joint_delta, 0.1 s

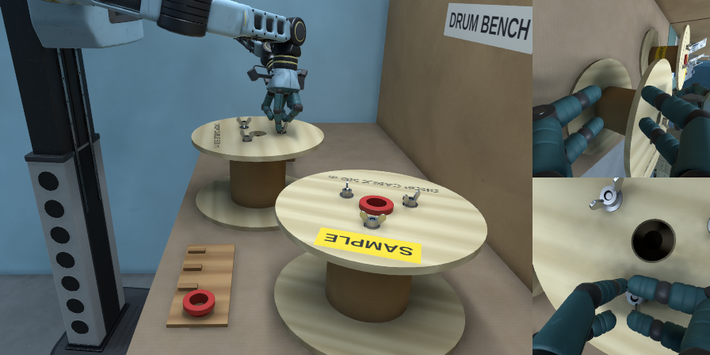R joints 77 12 -94 69 -106 96 123, 509 -90 1006, -6 -30 -95, -45 86 -24, 0, tips 1 0 132, 19 13 105, -19 12 106, -19 -12 106. L joints 64 60 -95 92 -36 28 -92, 521 151 1004, 32 -78 -54, 10 -54 84, 38, tips 19 27 131, 19 -27 131, -19 -27 131, -19 27 131. Torso joints 851. Base. Camera 571 -1084 1299, -9 91 -40, 100 10 0

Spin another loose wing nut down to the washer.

R495459501484504509524500t499498500i500501501m500500500r500500501 L499501501499501501499501t500501500i500499500m500499499r500500500 B500500500
